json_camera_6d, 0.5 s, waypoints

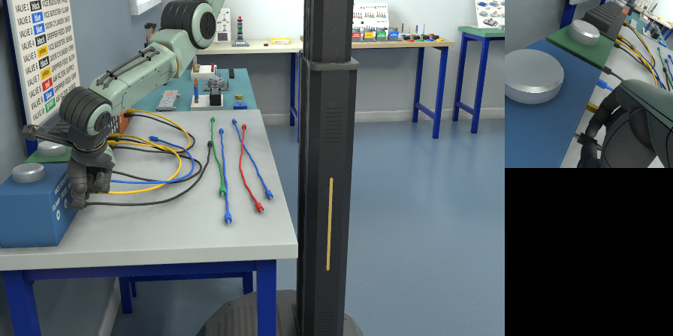R -355 80 1126, -17 95 27, -4 -28 96, 0, tips 21 41 129, 25 67 132, 8 54 76, -14 52 67. Base. Camera 1357, -1 -94 -35
{"arm": {"position": [-0.355, 0.080, 1.126], "rotation": [-0.985, -0.150, -0.089, -0.043, -0.284, 0.958], "gripper": 0.000, "thumb": [0.021, 0.041, 0.129], "index": [0.025, 0.067, 0.132], "middle": [0.008, 0.054, 0.076], "ring": [-0.014, 0.052, 0.067]}, "base": [0.000, 0.000, 0.000]}

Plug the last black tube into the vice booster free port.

{"arm": {"position": [-0.346, 0.080, 1.125], "rotation": [-0.985, -0.151, -0.088, -0.042, -0.283, 0.958], "gripper": 0.000, "thumb": [0.027, 0.061, 0.118], "index": [0.029, 0.048, 0.118], "middle": [0.008, 0.054, 0.075], "ring": [-0.014, 0.052, 0.067]}, "base": [0.000, 0.000, -0.001]}
